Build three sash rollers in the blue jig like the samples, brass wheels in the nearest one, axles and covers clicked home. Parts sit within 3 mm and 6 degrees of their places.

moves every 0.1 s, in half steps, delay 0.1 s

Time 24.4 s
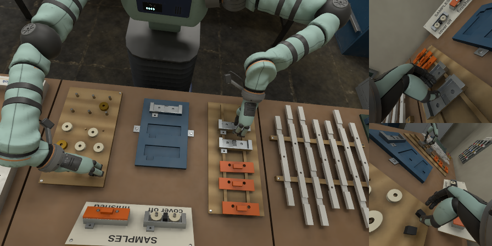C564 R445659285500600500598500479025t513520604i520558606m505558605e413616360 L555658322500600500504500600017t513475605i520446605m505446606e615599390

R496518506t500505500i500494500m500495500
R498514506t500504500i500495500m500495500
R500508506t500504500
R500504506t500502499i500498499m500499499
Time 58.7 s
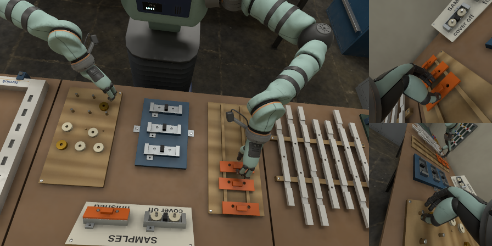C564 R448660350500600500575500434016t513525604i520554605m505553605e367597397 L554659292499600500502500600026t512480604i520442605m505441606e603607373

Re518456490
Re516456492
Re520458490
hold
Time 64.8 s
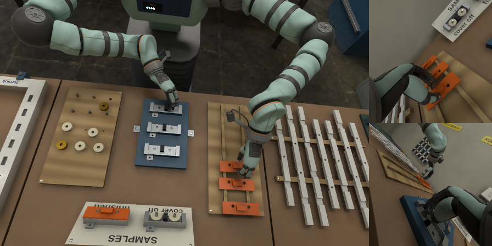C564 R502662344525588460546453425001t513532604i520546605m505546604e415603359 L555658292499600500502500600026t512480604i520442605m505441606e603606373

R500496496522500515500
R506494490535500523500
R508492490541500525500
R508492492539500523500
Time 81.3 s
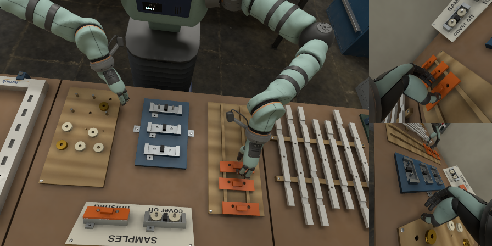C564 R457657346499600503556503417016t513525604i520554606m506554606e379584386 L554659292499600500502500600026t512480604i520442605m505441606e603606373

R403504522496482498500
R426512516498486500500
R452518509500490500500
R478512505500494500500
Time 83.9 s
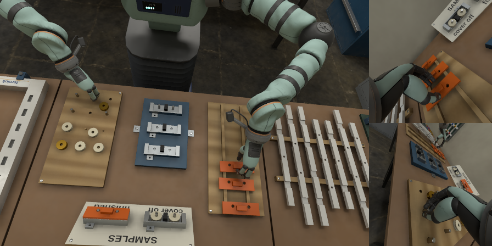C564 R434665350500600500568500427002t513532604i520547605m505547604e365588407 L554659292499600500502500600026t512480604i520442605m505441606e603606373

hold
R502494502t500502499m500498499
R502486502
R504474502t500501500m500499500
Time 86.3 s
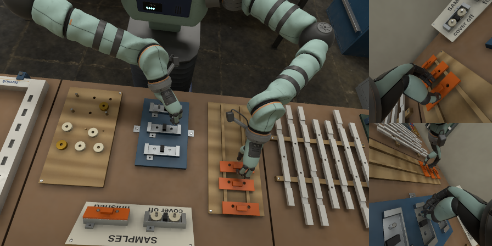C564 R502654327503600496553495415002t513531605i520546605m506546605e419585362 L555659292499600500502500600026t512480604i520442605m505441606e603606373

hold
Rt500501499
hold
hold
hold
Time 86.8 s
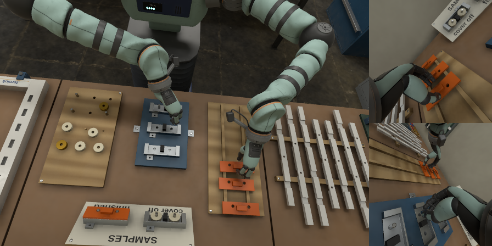C564 R502654327504600496553495415002t513531604i520546605m506546605e419585362 L555659292499600500502500600026t512480604i520442605m505441606e603606373

hold
R496496502
hold
hold
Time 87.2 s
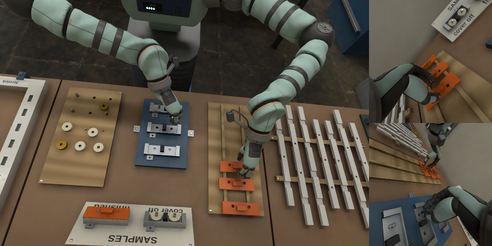C564 R502654327503600496553495415002t513531604i520546605m506546605e419585362 L555659292499600500502500600026t512480604i520442605m505441606e603606373

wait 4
R492512500478502489500
R488526498459502477500
R490530498455500471500
R492528498459500473500
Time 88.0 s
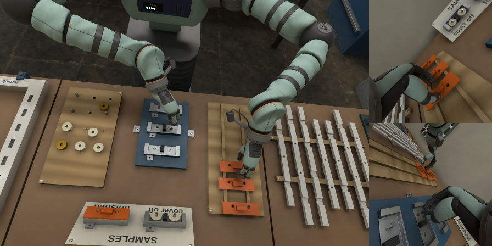C564 R501657326511597481551478417002t513531604i520546605m506546605e415592361 L555659292499600500502500600026t512480604i520442605m505441606e603606373

R494522502472500481500
R498512506484500490500
R498506508
R498502506
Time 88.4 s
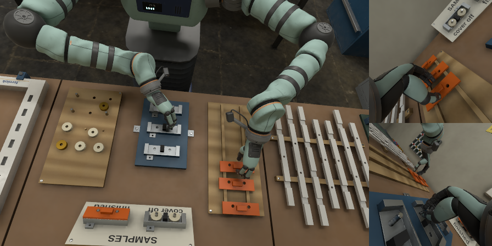C564 R500661325524589461546454424002t513531604i520546605m506546605e409608361 L554659292499600500502500600026t512480604i520442605m505441606e603606373

R496500504504500502500
R498498502510500506500
R500496496522500515500e524448495
R504494492535500523500
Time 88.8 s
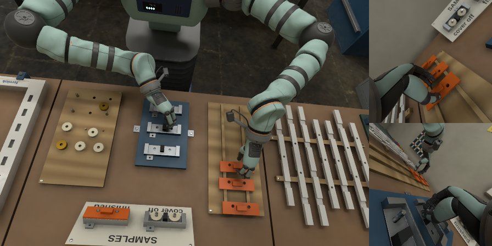C564 R500662325524589462546455424002t513531604i520546605m506546605e409607361 L555659292499600500502500600026t512480604i520442605m505441606e603606373

R508494490539502525500
R508494490537502523500
R506494492532500519500
R502496494524500513500
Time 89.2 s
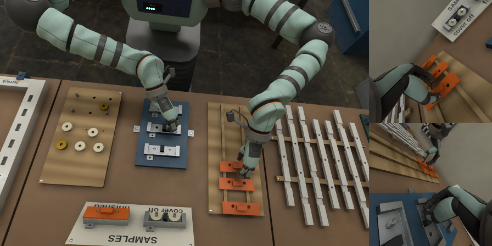C564 R501662324506599489551487415002t513531604i520546605m506546605e419591360 L555659292499600500502500600026t512480604i520442605m505441606e603606373

R500496498512500506500
hold
hold
R498498504500500500500
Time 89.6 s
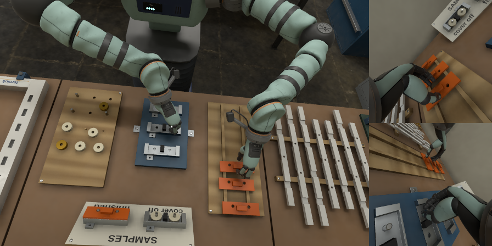C564 R502662323500600500552499415002t513531604i520546605m506546605e423588360 L555659292499600500502500600026t512480604i520442605m505441606e603606373

Ri500499500
R498500502t500499500i500501500m500501500
R498498502t500498500i500502500m500502500
R498490502t500497500i500503500m500503500
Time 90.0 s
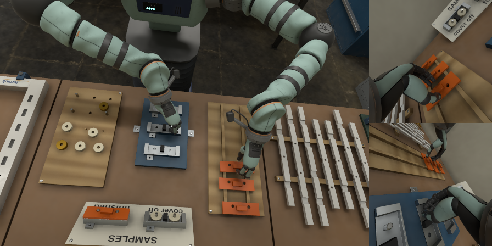C564 R502662323500600500552500415002t513531604i520546605m506546605e423588360 L555659292499600500502500600026t512480604i520442605m505441606e603606373

R498484502t500497500i500503500m500503500
R498480502504500502500t500494500i500507500m500507500
R500478500508500504500i500507500m500507500
R508484488510500506500
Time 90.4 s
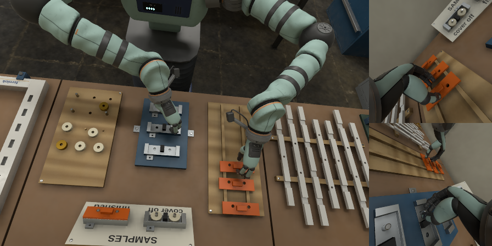C564 R502660323500600501552501415010t513527604i520550605m506550605e423586361 L555659292499600500502500600026t512480604i520442605m505441606e603606373

R517494476512500508500e538500497
R512504482
R502512496
R496514502
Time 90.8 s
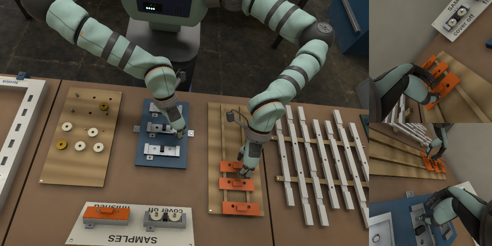C564 R504659320495600508552510415019t513524604i520555605m506555605e429585361 L555659292499600500502500600026t512480604i520442605m505441606e603606373

R494516502
R496520498
R496524498t499499501
R496526498
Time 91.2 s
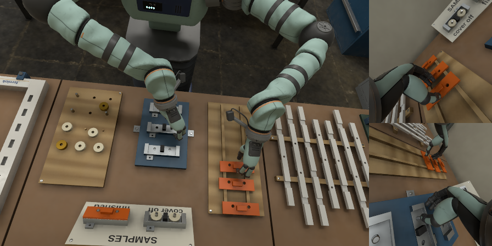C564 R504660319495600508552510415019t514524604i520555605m506555605e429587360 L554658292499600500502500600026t512480604i520442605m505441606e603606373

Rt498499501
hold
Rt498500501
R494522500t499501501i500498500m500499500
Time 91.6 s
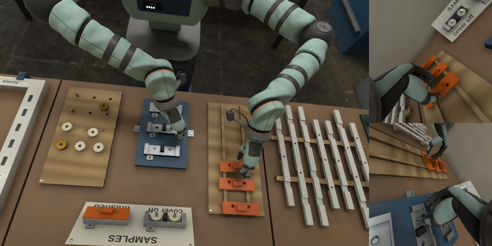C564 R504660319495599509552510415020t513523604i520555605m506555605e430587360 L555659292499600500502500600026t512480604i520442605m505441606e602607373

R496510502t499501500i500499500
R496496504t500504499i499498499m500498499
R496482504t500504499i499498499m500498499
R492472506
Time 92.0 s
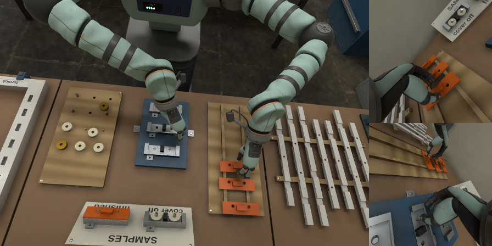C564 R504660319494599509552511415018t513524604i520554605m506554605e429586360 L555659292499600500502500600026t512480604i520442605m505441606e602607373

R464476513498502498500i500499500
R430488520498504498500t499498501i501501501m500501501
R405496522496506498500t500499501m500501501
R393500522496506500500t500502500i500500501m500499500
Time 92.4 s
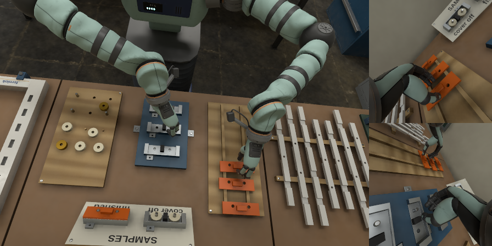C564 R497656321496600508550509414014t513526603i520553605m506553604e421583362 L555658292499600500502500600026t512480604i520442605m505441606e603606373

R389500521498508500500t500500501i499500500m499500500
R391498523498508500500i499500500m500500501e409494542
R391498525498508500500i500501500m500501501e413496548
R389498523498508498500i501500500e411504556
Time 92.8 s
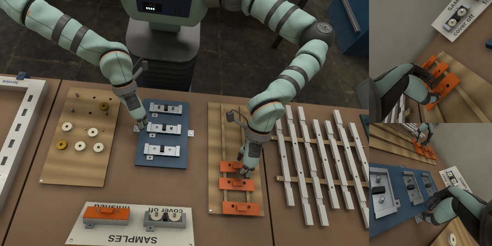C564 R476656325497600505546506412014t513526604i519553605m505553605e400581370 L554659292499600500502500600026t512480604i520442605m505441606e603606373

R391498523498508498500e417504562
R389500523498508500500
R391498521496508500500
R393498522496508500500
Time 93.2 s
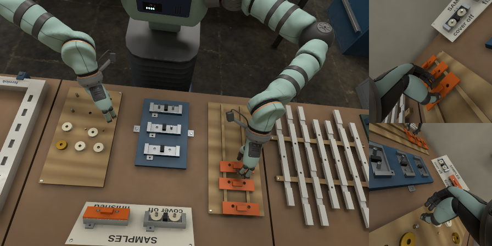C564 R450656330499600503541503409016t513525605i520553605m505554606e381581384 L554659292499600500502500600026t512480604i520442605m505441606e603606373

R393500524498508500500
R399502524498506500500
R422510518498506500500
R448518513
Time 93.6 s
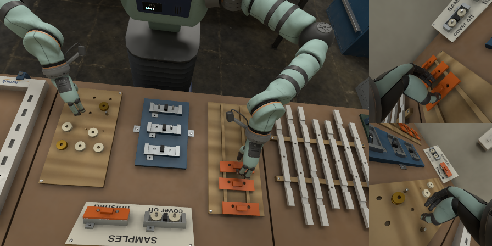C564 R429656334500600500536500407016t513525605i520553605m505554606e367585403 L554659292499600500502500600026t512480604i520442605m505441606e603606373

R474512505
hold
hold
hold
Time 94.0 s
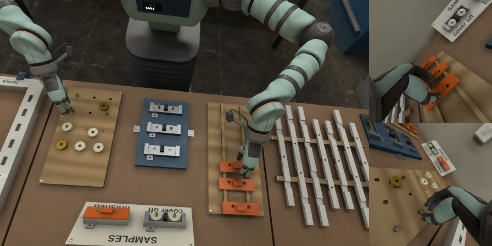C564 R419660336500600500534500406016t513525605i520553605m505554606e365586408 L554659292499600500502500600026t512480604i520442605m505441606e603606373

hold
hold
R502498502
R504498502
hold
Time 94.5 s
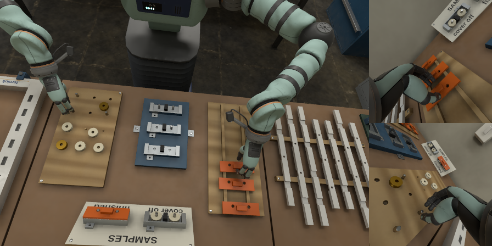C564 R420659336500600500534500406016t513525605i520553605m505554606e365586408 L554659292499600500502500600026t512480604i520442605m505441606e603606373

hold
hold
R500508500t500506500i500495500m500494500
R502518500
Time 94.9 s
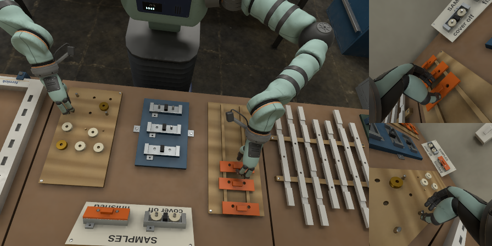C564 R420660336500600500534500406016t513525605i520553605m505554606e365586408 L554659292499600500502500600026t512480604i520442605m505441606e603606373

R502518502i500495500
R500514502t500506498i499497499m500497498
R500510502500500498500t500501500i500499500m500499500
R500506502
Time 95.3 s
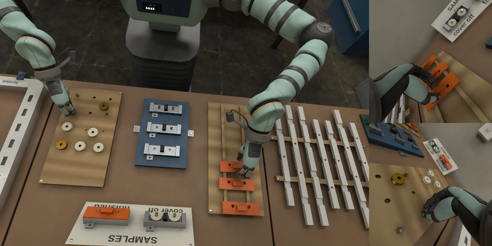C564 R420664336500600500534500406003t513532604i520548605m505548605e365588406 L554659292499600500502500600026t512480604i520442605m505441606e603606373

hold
hold
hold
hold
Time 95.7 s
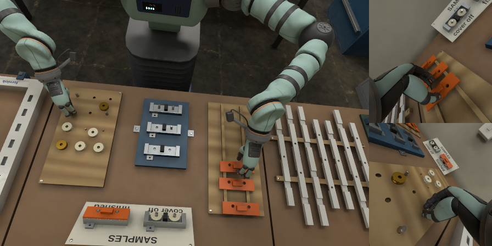C564 R420665336501600500534500406004t513531605i520548605m505548606e365588406 L554659292499600500502500600026t512480604i520442605m505441606e603606373

R500494502
R500484502
R504474502e504486500
R522462501
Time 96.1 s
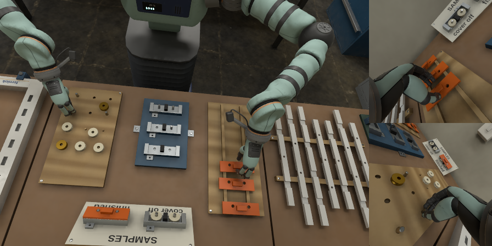C564 R420663336501600500534500406004t513531605i520548605m505548606e365588406 L554659292499600500502500600026t512480604i520442605m505441606e603606373

R546454497
R574464494498500500500
R598482490
R608492489498500500500
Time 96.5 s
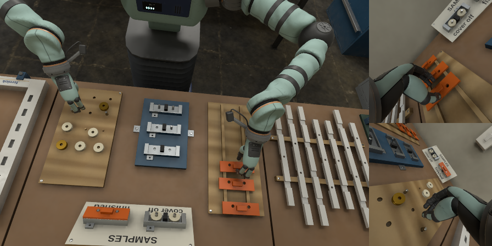C564 R432656335501600499534499406004t513531605i520548605m505548606e368584402 L554659292499600500502500600026t512480604i520442605m505441606e603606373

R608492489496500498500e568490414
R608492491
R606494492
R608494492496500498500
